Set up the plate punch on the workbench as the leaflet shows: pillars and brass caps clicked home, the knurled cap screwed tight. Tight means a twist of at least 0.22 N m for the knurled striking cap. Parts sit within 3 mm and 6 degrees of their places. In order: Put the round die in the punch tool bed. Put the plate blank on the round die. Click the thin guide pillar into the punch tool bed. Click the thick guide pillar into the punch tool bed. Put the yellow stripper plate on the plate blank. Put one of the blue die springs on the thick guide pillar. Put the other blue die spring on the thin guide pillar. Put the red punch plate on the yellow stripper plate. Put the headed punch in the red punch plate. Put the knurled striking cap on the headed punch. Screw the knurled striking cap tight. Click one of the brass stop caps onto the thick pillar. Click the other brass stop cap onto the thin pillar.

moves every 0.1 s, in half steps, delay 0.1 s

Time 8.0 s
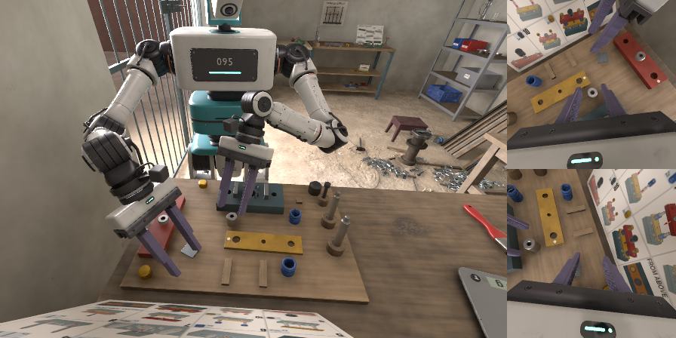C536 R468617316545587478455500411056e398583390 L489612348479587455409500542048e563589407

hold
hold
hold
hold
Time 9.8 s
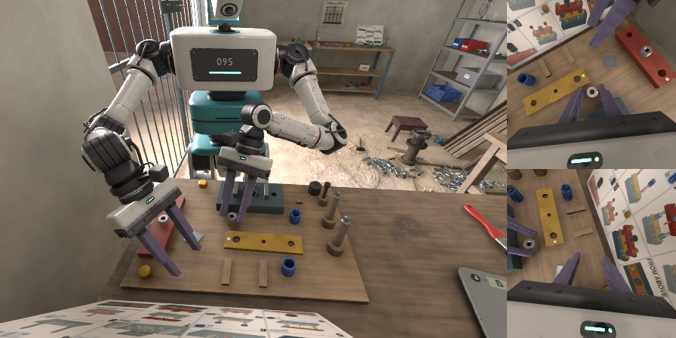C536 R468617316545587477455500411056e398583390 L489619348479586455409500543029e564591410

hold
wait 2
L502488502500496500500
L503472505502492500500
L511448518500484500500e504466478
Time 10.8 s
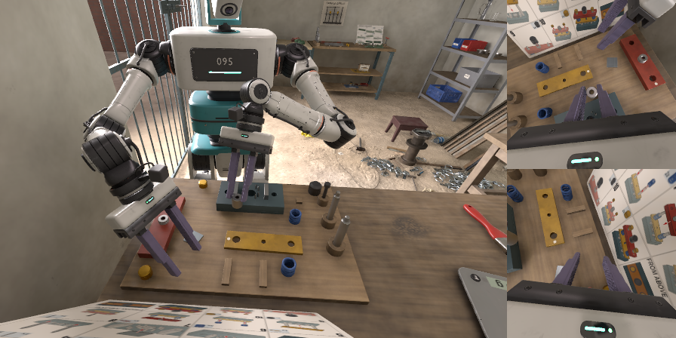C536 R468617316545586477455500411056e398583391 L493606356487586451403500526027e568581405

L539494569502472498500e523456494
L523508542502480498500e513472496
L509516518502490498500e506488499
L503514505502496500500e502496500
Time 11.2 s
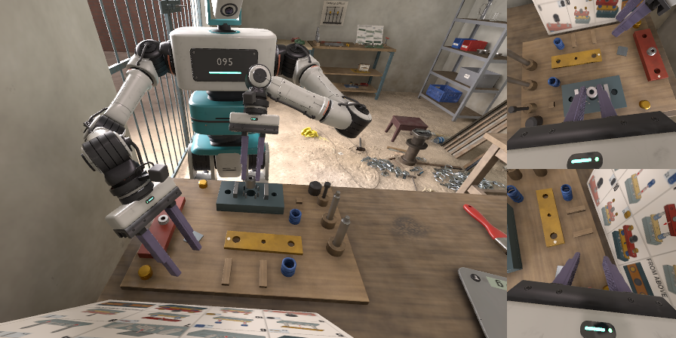C536 R468617316545586477455500411056e398583390 L501604370497586450400500506027e574572404

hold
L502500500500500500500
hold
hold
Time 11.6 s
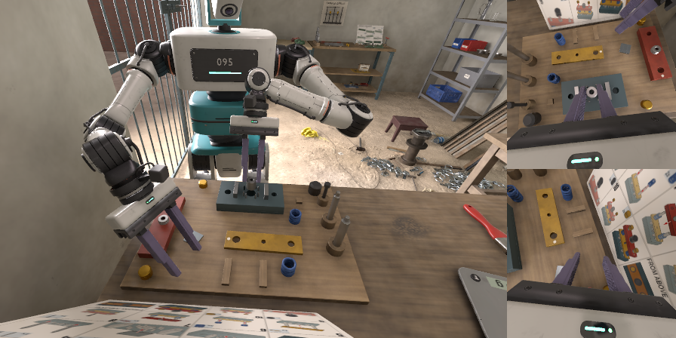C536 R468617316545587477455500411056e398583390 L501606371498587450400500504027e574572404

hold
hold
R500500514 L498506500
R499500530 L498514500e504494501
R497502556500498500500e476526524 L498518500498500500500e506488501
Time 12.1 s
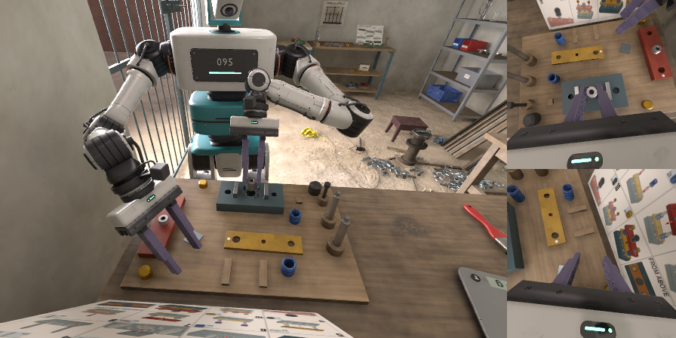C536 R468617318545587477455500411056e397583391 L501607370498587450400500504027e574572404

R495504576500496500500e466534535 L500518498e508490501
R494516574500496500500 L500520500e506490501
R496528558502496500500 L500518500e506492501
R499530532502496500500 L500516500e504492501
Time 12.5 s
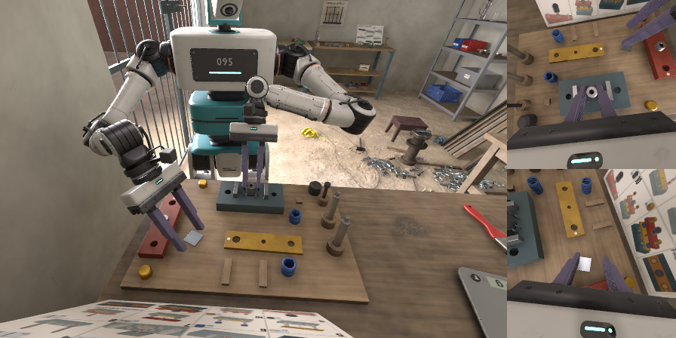C536 R467619333545586478457499410056e390590398 L501611370498586449400500504027e576570404

R500524512 L500516500e504492501
R500514502 L500510500e502494500
hold
hold
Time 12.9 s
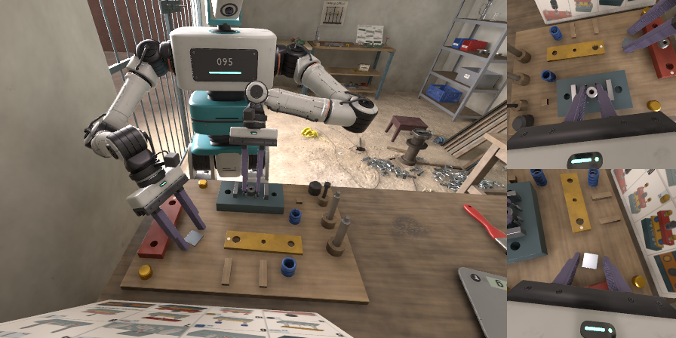C536 R467624335545587479458500409056e388593401 L501614370498586449400500504027e577568404

hold
R500500500500500500468
hold
hold
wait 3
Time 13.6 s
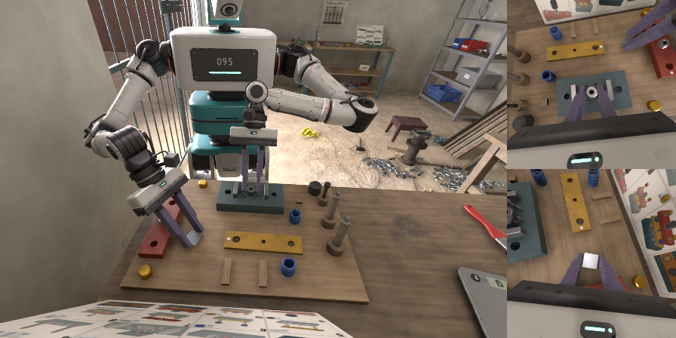C536 R467624335545587479458500409035e388593401 L501614370498586449400500504027e577568404

hold
hold
hold
hold
L500500500500500500515
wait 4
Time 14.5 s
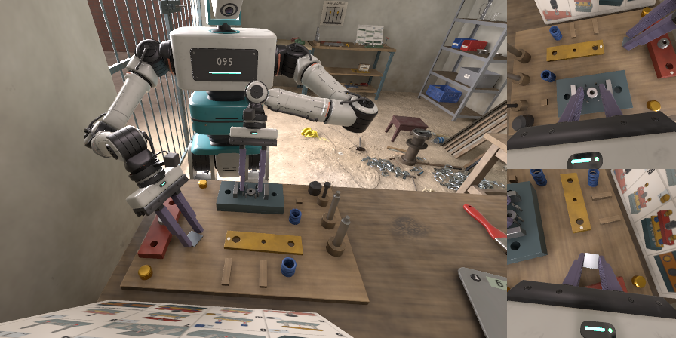C536 R467624335545587479458500409035e388593401 L501614370498586449400500504042e577568404

hold
L500494500
L502484500
R502494500 L513470496500498500494
R504482503500496500500 L533458487
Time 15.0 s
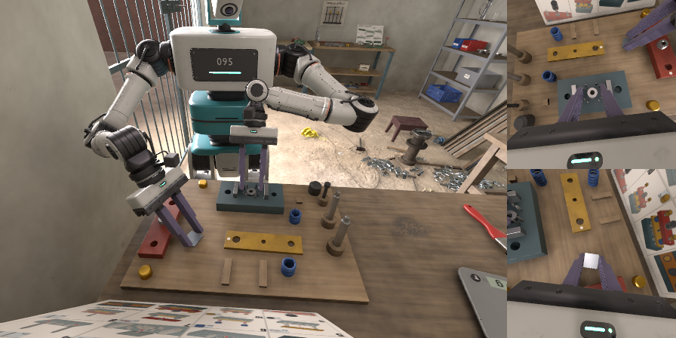C536 R467624335545587479458500409035e388593401 L501612370498586450400500504042e577568404

R514464514500490500500 L554456479502496498500
R530450529500486500500 L574462472504494499500
R547448548500482500500 L585468468506494501500
R562460563500480500500 L587468468504494501500
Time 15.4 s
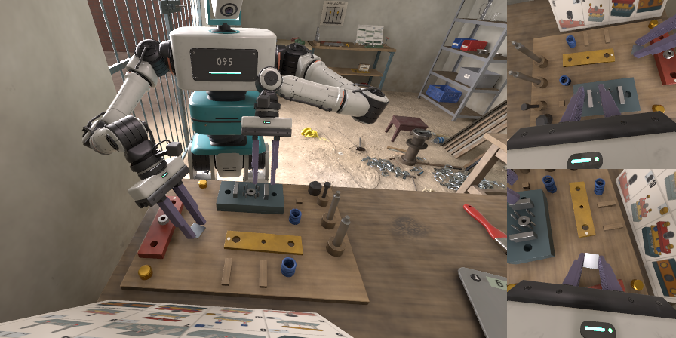C536 R470617339547587482464500407035e389590398 L512604366500587451400501501036e585562409

R571472573500480500500 L587468468504494499500
R573480575500480500500 L587468466504494499500
R575484575502480500500e548506490 L587470466504494501500
R574486577502480500500e554506491 L587468466504494501500
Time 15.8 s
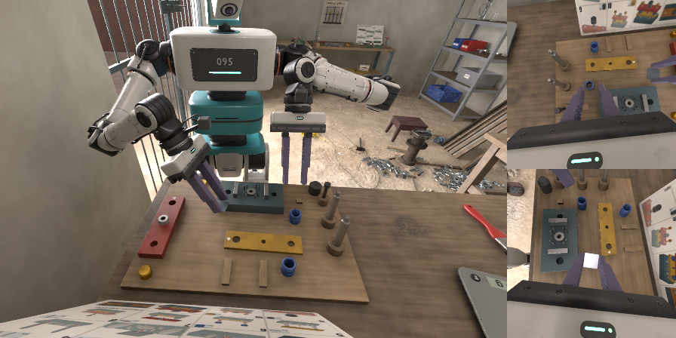C536 R484610354549587488478499402035e396589395 L531597359502589454400500497036e596557419

R569490572500480500500e550506492 L587474468502494498500
R558498563500482500500 L583486467502494498500
R543508544502486498500 L563510474502494500500
R523516522500492498500 L533540487
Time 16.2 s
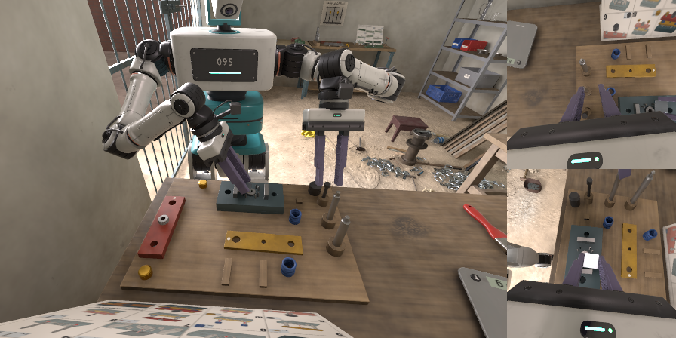C536 R499608369549587495492499400035e407591393 L550591351504590457400500493036e602554427

R507516509 L511550498
L502536500
L500520500
R500500498
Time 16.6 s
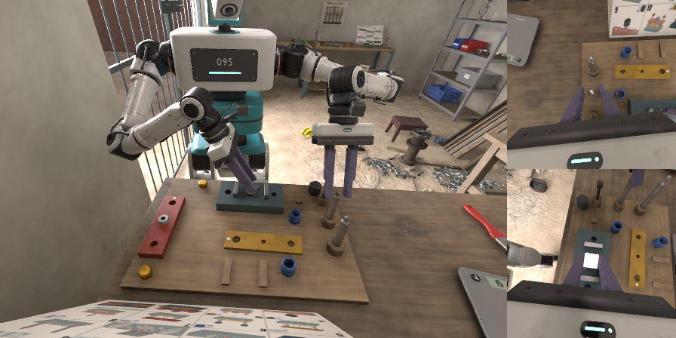C536 R502611372550587497496499400035e408592394 L554600350504590457400500491036e604557430

hold
hold
hold
hold
R500506500500498500500 L500508500
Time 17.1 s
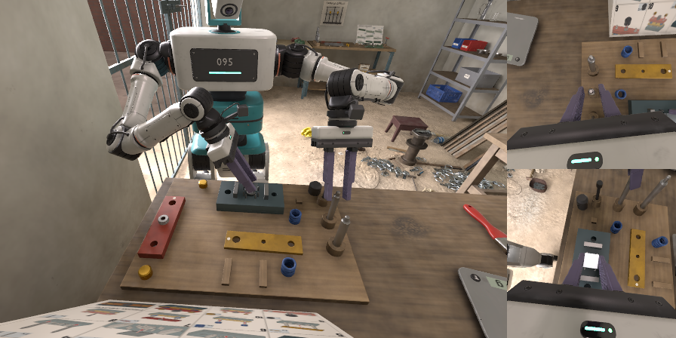C536 R502611372550587497496499400035e408592394 L554601350504590457400500491036e604557430

R500512498 L500518500502500500500
R498516498 L500528500
R500516500 L500530500
R500510502 L500526500
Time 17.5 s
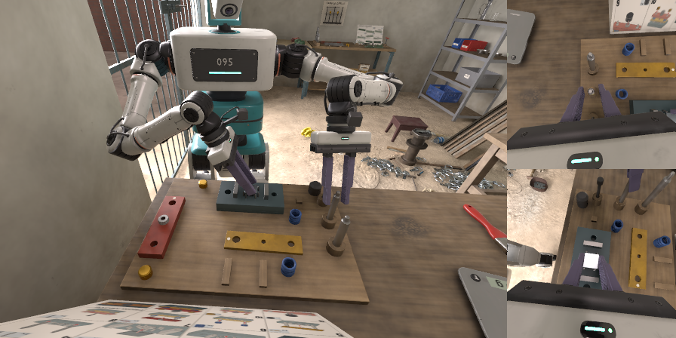C536 R502613372550587498497499400035e408593395 L554605350504591458400500491036e604558430

L500518500
L500510500
hold
hold
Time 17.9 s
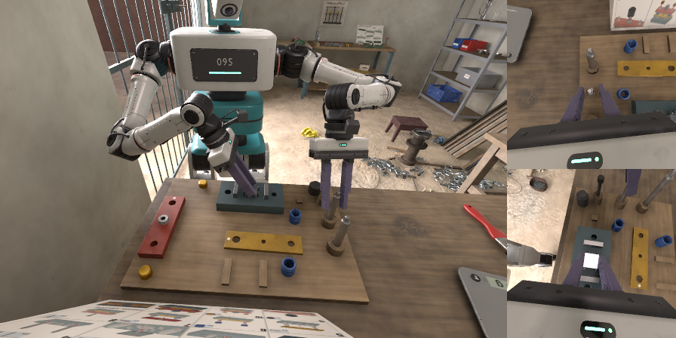C536 R502614372550587498497499400035e407593395 L554608350504591458400500491036e604560431

L500500500500500500471
hold
hold
hold
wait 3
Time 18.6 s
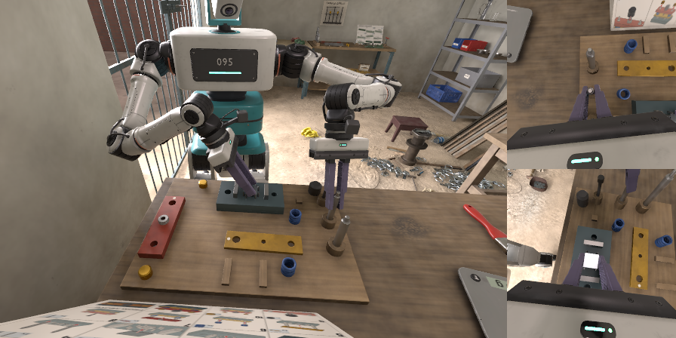C536 R502614372550587498497499400035e407593395 L554608350504591458400500491015e604560431

hold
R500500500500500500515
hold
hold
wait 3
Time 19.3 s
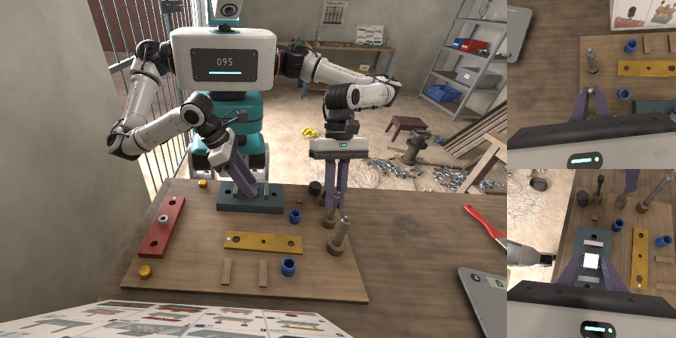C536 R502614372550587498497499400050e407593395 L554608350504591458400500491015e604560431

R498494498 L500492500
R499482494 L500480500e500488498
R493472479500500500520 L500464500e499480494
R484464453 L498450500
R476464427500502500500 L482446509
